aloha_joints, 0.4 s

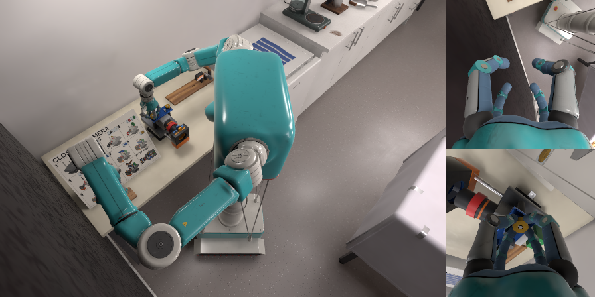R joints 37 40 -43 98 55 -98 102, 436 -248 983, -2 0 -100, 59 -81 -1, 18, tips 0 -16 122, 15 0 123, 0 16 123, -17 0 123. L joints 75 68 -52 104 -82 104 -54, 443 300 1261, 0 0 -100, -29 -96 0, 53, tips 0 33 123, 33 0 123, 0 -33 123, -33 0 123. Torso joints 640. Base. Camera 136 676 2064, -4 -56 -83, -100 1 4
[1.305, 1.184, -0.909, 1.817, -1.434, 1.817, -0.937, 0.42, 0.000, 0.033, 0.123, 0.033, 0.000, 0.123, 0.000, -0.033, 0.123, -0.033, 0.000, 0.123, 0.647, 0.698, -0.742, 1.707, 0.960, -1.703, 1.777, 0.14, 0.000, -0.016, 0.122, 0.015, 0.000, 0.123, 0.000, 0.016, 0.123, -0.017, 0.000, 0.123, 0.640, 0.000, 0.000, 0.000]

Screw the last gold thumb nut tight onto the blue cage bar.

[1.304, 1.186, -0.908, 1.819, -1.433, 1.816, -0.936, 0.42, 0.000, 0.033, 0.123, 0.032, 0.000, 0.123, 0.000, -0.033, 0.123, -0.033, 0.000, 0.123, 0.645, 0.696, -0.738, 1.710, 0.957, -1.707, 1.803, 0.30, 0.000, -0.029, 0.121, 0.022, 0.000, 0.122, 0.000, 0.023, 0.122, -0.024, 0.000, 0.122, 0.640, 0.000, 0.000, 0.000]
